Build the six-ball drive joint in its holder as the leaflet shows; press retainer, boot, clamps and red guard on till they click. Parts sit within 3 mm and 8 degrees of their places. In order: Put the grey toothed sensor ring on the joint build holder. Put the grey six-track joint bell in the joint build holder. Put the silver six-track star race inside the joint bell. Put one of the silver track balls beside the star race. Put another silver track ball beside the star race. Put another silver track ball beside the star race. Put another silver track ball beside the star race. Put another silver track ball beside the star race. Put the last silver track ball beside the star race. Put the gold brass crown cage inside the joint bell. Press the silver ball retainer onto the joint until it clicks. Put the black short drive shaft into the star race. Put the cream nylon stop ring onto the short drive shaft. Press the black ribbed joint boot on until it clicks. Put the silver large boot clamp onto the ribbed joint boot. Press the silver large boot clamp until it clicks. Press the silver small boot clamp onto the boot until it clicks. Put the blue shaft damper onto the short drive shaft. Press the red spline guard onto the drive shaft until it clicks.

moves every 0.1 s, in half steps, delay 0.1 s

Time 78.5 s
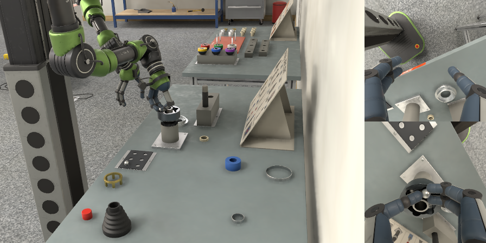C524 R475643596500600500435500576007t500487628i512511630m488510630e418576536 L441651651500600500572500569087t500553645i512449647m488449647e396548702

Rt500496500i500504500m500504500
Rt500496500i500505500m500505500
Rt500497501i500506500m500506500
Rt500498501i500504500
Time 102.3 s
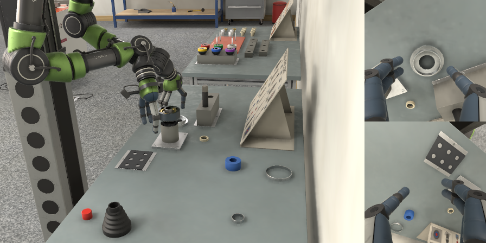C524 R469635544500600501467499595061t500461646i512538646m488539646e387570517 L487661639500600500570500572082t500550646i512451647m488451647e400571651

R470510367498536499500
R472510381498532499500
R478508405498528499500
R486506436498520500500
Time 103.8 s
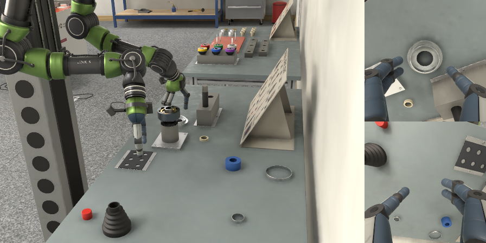C524 R463637518500600500492500600061t500461646i512538646m488539646e377567530 L488661639500600500570500572082t500550646i512451647m488451647e400572651

hold
L498510500
L498522500
L498538500
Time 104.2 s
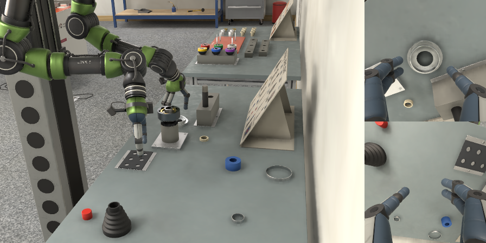C524 R463637518500600500492500600061t500461646i512538646m488539646e377567530 L488662639500600500570500572082t500550646i512451647m488451647e400572651

L499546502
L498544500
L498536500
L498522500
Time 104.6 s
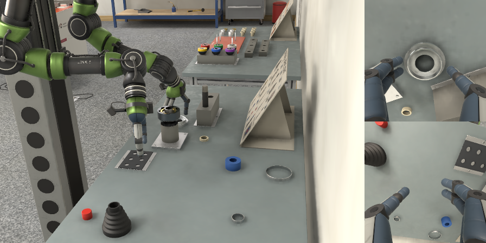C524 R463637518500600500492500600061t500461646i512538646m488539646e377567530 L488668639500600500570500572082t500550646i512451647m488451647e403572650

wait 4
L500500500
hold
hold
L500500500
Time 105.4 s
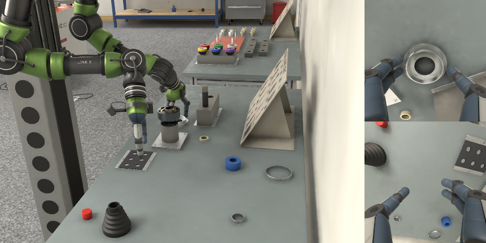C524 R463637518500600500492500600061t500461646i512538646m488539646e377567530 L488670639500600500570500572082t500550646i512451647m488451647e404573650

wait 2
L500500500t500495500i500505500m500505500
hold
Li500505500m500505500
Lt500499500i500501500m500501500
Lt500496500i500504500m500504500
Lt500492499i500506500m500506500
L500490502t500491499i500507500m500507500
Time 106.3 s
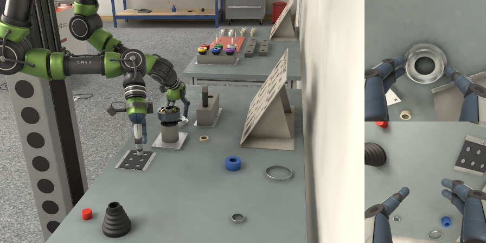C524 R463637518500600500492500600061t500461646i512538646m488539646e377567530 L488670639500600500570500572074t500545646i512455646m488454647e404573650

L500470500t500491499i500509500m500509500
L500438498t500491500i500509500m500508500
L498398492
L495370481t500491499m500508499
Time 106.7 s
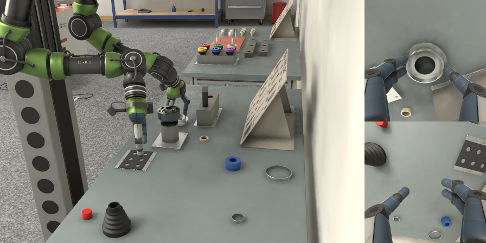C524 R463637518500600500492500600061t500461646i512538646m488539646e377567530 L488667639500600500570500572068t500542645i512457647m488457647e402572650

L494356467
L490358445
L489370422
L485388399
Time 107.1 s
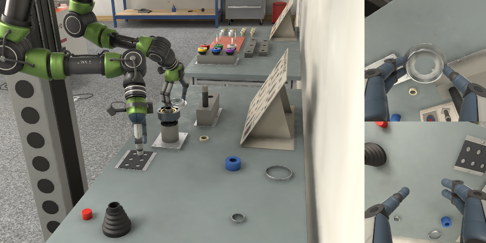C524 R463637518500600500492500600061t500461646i512538646m488539646e377567530 L487646635501600500570499572067t500542645i512457647m488457647e398570655

L482410379
L480440365
L478472357
L477498368
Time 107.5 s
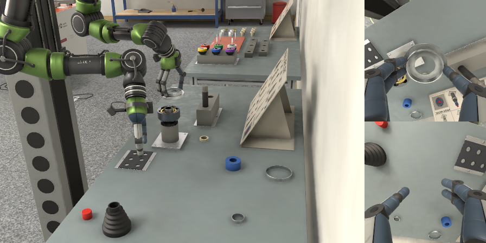C524 R463637518500600500492500600061t500461646i512538646m488539646e377567530 L485631618501600500570499572067t500542645i512457647m488457647e405572659

L478514390
L485516423
L491512457
hold
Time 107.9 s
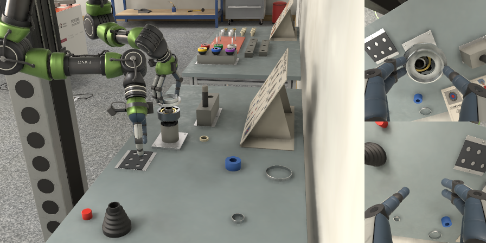C524 R463637518500600500492500600061t500461646i512538646m488539646e377567530 L482632599500600501570499572067t500542645i512457647m488457647e417575655

hold
hold
hold
L498510499
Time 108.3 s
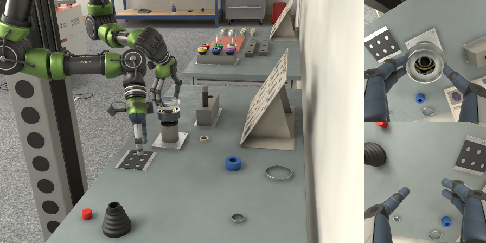C524 R463637518500600500492500600061t500461646i512538646m488539646e377567530 L482632598500600500570500572067t500542645i512457647m488457647e418575654

L498522499498500500500
L498530499
L498532499
L500528500
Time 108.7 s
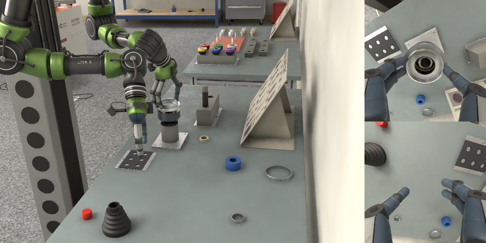C524 R463637518500600500492500600061t500461646i512538646m488539646e377567530 L481636597500600500570501572067t500542645i512457647m488457647e418575654

L500526500
L500524500
L498524500
L498526500
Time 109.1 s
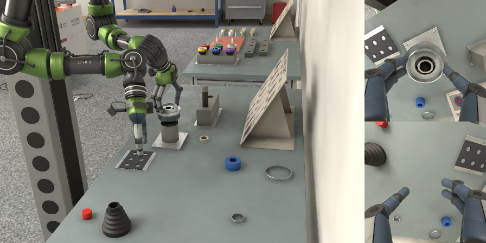C524 R463637518500600500492500600061t500461646i512538646m488539646e377567530 L482639597500600499570501572067t500542645i512457647m488457646e418575654

L498530500
hold
hold
L500518502
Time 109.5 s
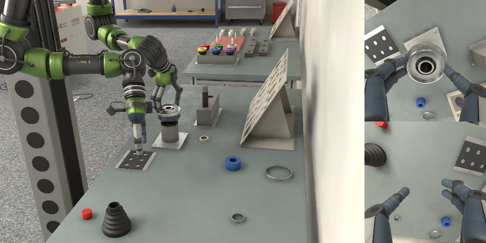C524 R463637518500600500492500600061t500461646i512538646m488539646e377567530 L481640597500600498570502572068t500543644i512458646m488458646e418575654

L500508502
L500498502
L500490500
L498488500502500500500
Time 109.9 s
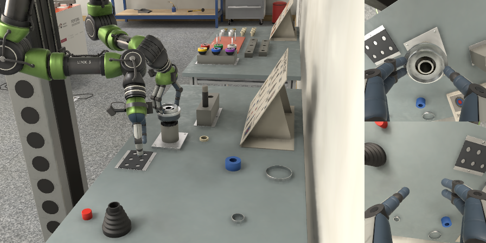C524 R463638518500600500492500600061t500461646i512538646m488539646e377568530 L481639597499600499570501572068t500542644i512457646m488458646e418575654

hold
hold
Lt500490500i500509499m500507500
Lt500493500i500506499m500504500
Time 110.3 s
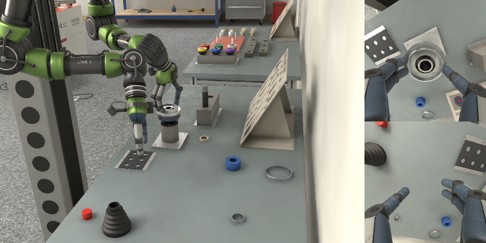C524 R463637518500600500492500600061t500461646i512538646m488539646e377567530 L481638597500600499570501572062t500540645i512461647m488461646e418575654

Lt500494500i500504499m500502500
Lt500496500i500502500
Lt500498500i500501500m500501500
Lt500501500i500499500m500499500
Lt500502500i500498500m500498500
Lt500503500i500496500m500496500
Lt500504500i500495500m500495500
Lt500504500
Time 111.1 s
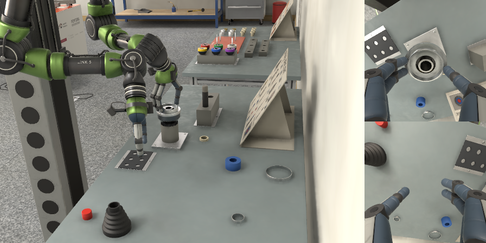C524 R463637518500600500492500600061t500461646i512538646m488539646e377567530 L481638597499600500570501572069t500544645i512458646m488458646e418575654

L500500500t500502500m500497500
L500498500
L500484502
L503470505500502500500
L518456522500508500500
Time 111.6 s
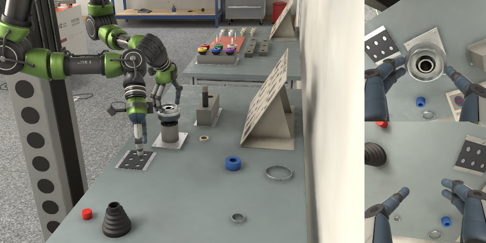C524 R463637518500600500492500600061t500461646i512538646m488539646e377567530 L481638597499600499570501572074t500546645i512456646m488455646e418575654

L536452543500516500500
L558454568500522500500
L575460586501526498500
L589470597501528498500
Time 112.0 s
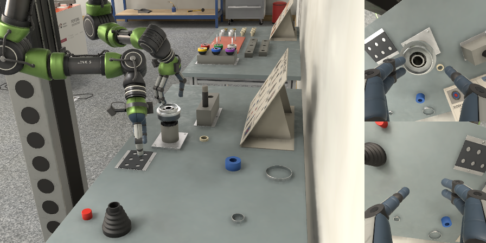C524 R463637518500600500492500600061t500461646i512538646m488539646e377567530 L486631602499600499574501567074t500546645i512456646m488455646e415574655

L596478602501528498500
L601484604501528498500
L601488604501528498500
L596490604501530498500
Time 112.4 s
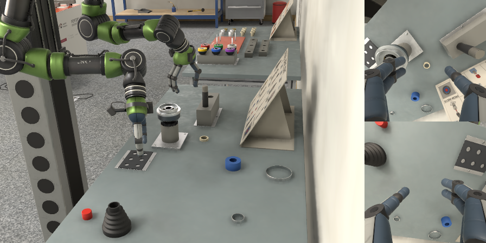C524 R463637518500600500492500600061t500461646i512538646m488539646e377567530 L500627617499600499583502555074t500546645i512456646m488455646e412574651

L590494601501530496500
L573494585501528496500
L554496565501522496500
L533496539501514498500
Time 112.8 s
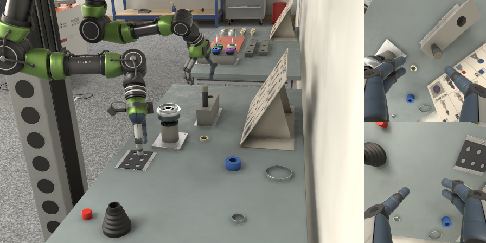C524 R463637518500600500492500600061t500461646i512538646m488539646e377567530 L514626632499600499591501542074t500546645i512456646m488455646e415575645

hold
hold
hold
hold
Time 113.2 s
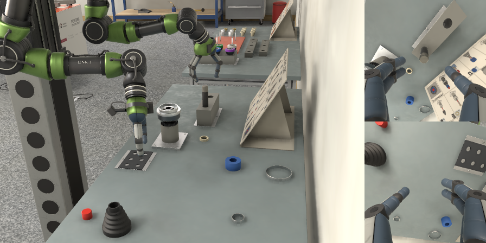C524 R463637518500600500492500600061t500461646i512538646m488539646e377567530 L518625637500600500593500536074t500546645i512456646m488455646e417575644

L498500500
hold
hold
L496500501
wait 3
L496512501t500495500i500505500m500505500
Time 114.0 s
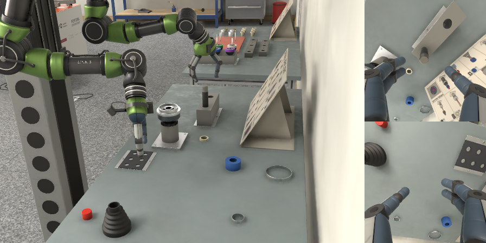C524 R463637518500600500492500600061t500461646i512538646m488539646e377567530 L518625637500600500593500536074t500546645i512456646m488455646e416575644

L497526503500502500500t500488500i500512500m500512500
L495546503t500488500i500512500m500512500
L497562503t500488500i500512500m500512500
L496570501t500488500i500511500m500512500
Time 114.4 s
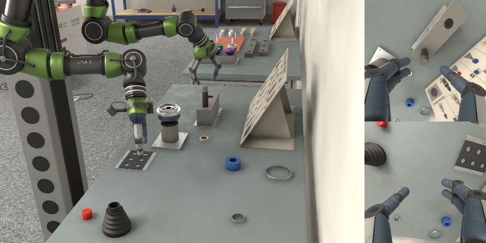C524 R463637518500600500492500600061t500461646i512538646m488539646e377567530 L518631638500600500594500535049t500534645i512467646m488467646e416575644

L496570501t500491498i500507499m500507499
L498558500t500498500i500502500m500502500
L498544500t500494499i500505499m500504499
L498528500t500482494i500514496m500514496
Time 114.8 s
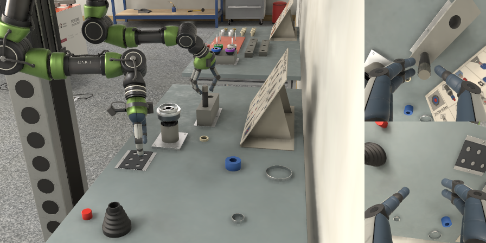C524 R463637518500600500492500600061t500461646i512538646m488539646e377567530 L517640638500600500594500535036t500526645i512474646m488474646e416575644

Lt500496500i500503500m500503500
Lt500487496i500511498m500511498
Lt500511504i500494503m500494503
Lt500512504i500494502m500494502
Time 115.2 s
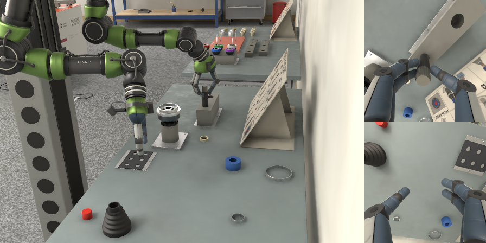C524 R463637518500600500492500600061t500461646i512538646m488539646e377567530 L518643638500600500594500535016t500516643i512482645m488482645e416575644

Lt500514504i500492502m500492502
Lt500504500i500497500m500497500
Lt500499499
Lt500497499
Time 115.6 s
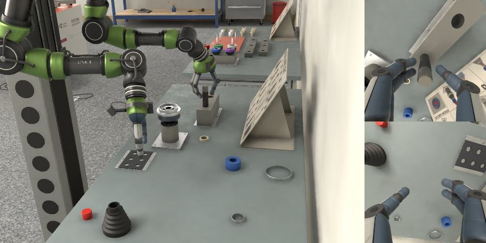C524 R463637518500600500492500600061t500461646i512538646m488539646e377567530 L517643638500600500594500535036t500528646i512476647m488475647e416575644

hold
hold
Lt500499500
Lt500495500i500505500m500505500
Lt500495500
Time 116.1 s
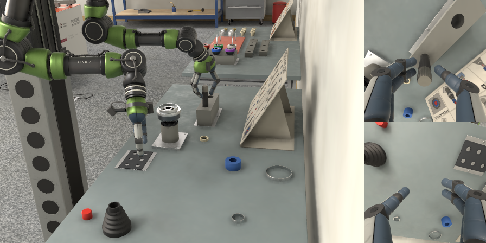C524 R463637518500600500492500600061t500461646i512538646m488539646e377567530 L517643638500600500594500535031t500525646i512477646m488476646e416575644

Lt500495500
Lt500495500i500505500m500505500
Lt500495500i500505500m500505500
Lt500495500i500505500
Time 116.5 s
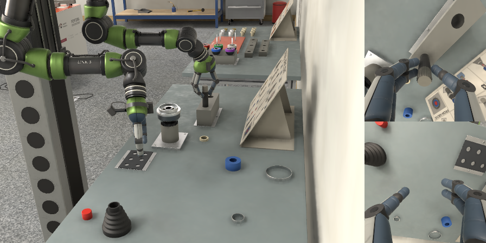C524 R463637518500600500492500600061t500461646i512538646m488539646e377567530 L517643638500600500594500535020t500519646i512482646m488482646e416575644

Lt500499500i500505500m500505500
Lt500496498i500502499m500502499
Lt500487495i500508497m500509497
Lt500479490i500514494m500514494
L500492500t500477489i500517493m500517493
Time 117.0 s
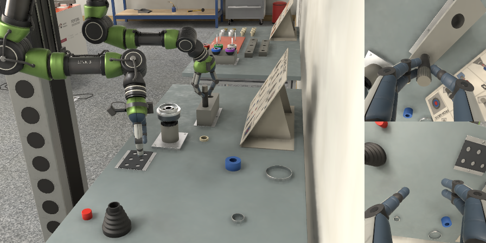C524 R463637518500600500492500600061t500461646i512538646m488539646e377567530 L517643638500600500594500535015t500516645i512485646m488484647e416575644

L500472500i500518492m500518492
L500448500
L500422500
L498406499
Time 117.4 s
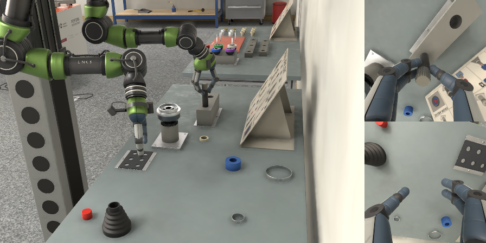C524 R464637518500600500492500600061t500461646i512538646m488539646e377567530 L518638638500600500594500535013t500515644i512485646m488484646e416575644

L498400499
L490400492
L476404477
L456406456
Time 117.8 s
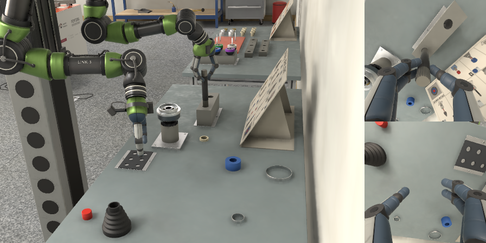C524 R463637518500600500492500600061t500461646i512538646m488539646e377567530 L517625637500600500594500535013t500515644i512485646m488484646e415575644

L436408434
L421410417
L412416407
L408424399
